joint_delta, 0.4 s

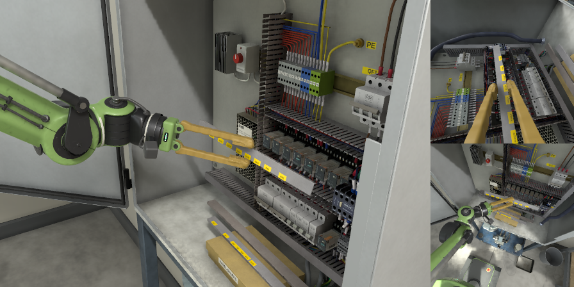R joints -6 1 129 -77 48 -18, 706 -121 309, 73 -66 -18, -25 -1 -97, 21. Torso joints 178. Camera 274 -699 651, 49 77 -41, 84 -54 0

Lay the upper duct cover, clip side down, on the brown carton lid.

R496526494646581293479
